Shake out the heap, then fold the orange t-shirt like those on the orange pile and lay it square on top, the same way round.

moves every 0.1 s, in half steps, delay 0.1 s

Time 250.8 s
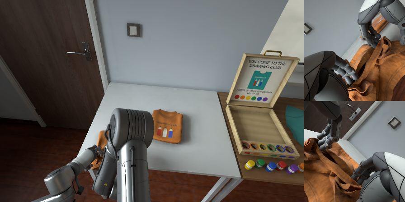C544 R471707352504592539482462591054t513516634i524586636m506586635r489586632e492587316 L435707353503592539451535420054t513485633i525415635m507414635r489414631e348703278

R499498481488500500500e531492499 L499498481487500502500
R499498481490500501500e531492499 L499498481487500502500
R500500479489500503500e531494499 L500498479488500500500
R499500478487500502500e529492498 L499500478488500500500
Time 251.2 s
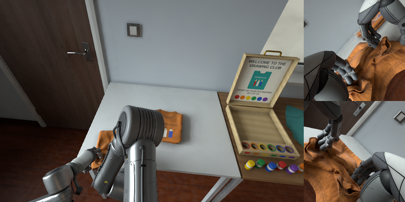C544 R470707349503594533482468593054t513516634i524586636m506586635r489586632e496585316 L434707350503595532451529418054t513485633i525415635m507414635r489414631e348702280

R500498477487500502500e529494498 L500500477487500502500
R500498477488500500500e529494498 L498498476489500503500
R499496474488500500500e527494497 L500496477489500503500
R499494474490498501500e525492496 L499492474488500500500
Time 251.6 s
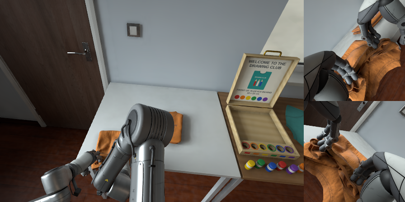C544 R470707344503597525483476596054t513516634i524586636m506586635r489586632e502584316 L434707345502597524450522416054t513485633i525415635m507414635r489414631e348702280

R498486476489498503500e532488493 L498484476490500501500
R500478479490500501500e540484491 L499478478490500501500
R502472485490500501500e547482488 L501472487492500502500
R500468493493500500500e540478487 L501468494493500500500
